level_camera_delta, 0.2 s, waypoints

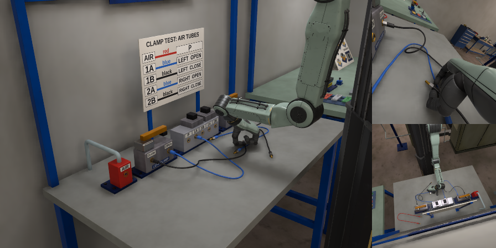R 250 689 1405, -3 99 15, 97 -1 25, 8, tips 22 37 129, 24 75 129, 8 53 89, -13 48 80. Base. Camera 689, -1 38 92, 100 2 0

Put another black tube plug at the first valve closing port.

R499503499499500501501t500500500i499503504m500500500r500500500 B500500500
